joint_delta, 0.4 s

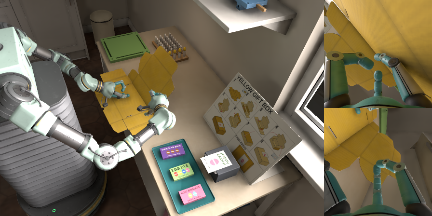R joints 42 36 -32 74 135 -77 -20, 597 -152 148, 24 92 -31, 53 14 83, 67, tips 0 -112 126, 6 0 143, -6 0 143. L joints 31 25 -71 115 10 -83 88, 507 25 19, 82 -24 -52, -50 15 -86, 10, tips 0 -2 145, 16 -9 108, -17 -9 108. Torso joints 322. Base. Camera 223 -961 1036, 31 60 -74, 90 -44 2

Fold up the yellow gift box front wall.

R513459453634440415398485t500501500i494500497m506500497 L491500490484473522508511t500520507i500500500m500500500 B500500500
